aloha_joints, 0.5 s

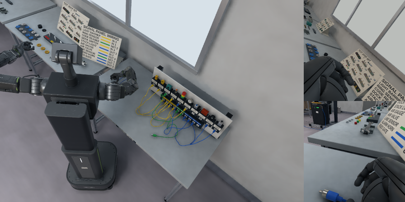R joints 44 24 -44 42 99 -69 -45, 544 -148 26, -42 40 -81, 68 73 1, 14, tips 14 21 91, 14 58 91, 5 37 62, -8 33 56, -18 33 50. L joints 39 105 -55 114 56 8 118, 507 401 389, 56 -79 -26, -82 -58 0, 14, tips 14 -21 91, 14 -58 91, 5 -37 62, -8 -33 56, -18 -33 50. Torso joints 801. Base. Camera -676 -326 1390, 60 -10 -79, -1 -99 13
[0.684, 1.831, -0.967, 1.982, 0.985, 0.145, 2.055, 0.18, 0.014, -0.021, 0.091, 0.014, -0.058, 0.091, 0.005, -0.037, 0.062, -0.008, -0.033, 0.056, -0.018, -0.033, 0.050, 0.763, 0.414, -0.772, 0.740, 1.731, -1.204, -0.790, 0.17, 0.014, 0.021, 0.091, 0.014, 0.058, 0.091, 0.005, 0.037, 0.062, -0.008, 0.033, 0.056, -0.018, 0.033, 0.050, 0.801, 0.000, 0.000, 0.000]

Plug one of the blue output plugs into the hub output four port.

[0.683, 1.830, -0.965, 1.981, 0.985, 0.144, 2.055, 0.18, 0.014, -0.021, 0.091, 0.014, -0.059, 0.091, 0.005, -0.037, 0.062, -0.008, -0.033, 0.056, -0.018, -0.033, 0.049, 0.679, 0.393, -0.766, 0.800, 1.737, -1.190, -0.873, 0.17, 0.014, 0.021, 0.091, 0.014, 0.059, 0.091, 0.005, 0.037, 0.062, -0.008, 0.034, 0.055, -0.017, 0.032, 0.049, 0.801, 0.000, 0.000, 0.000]
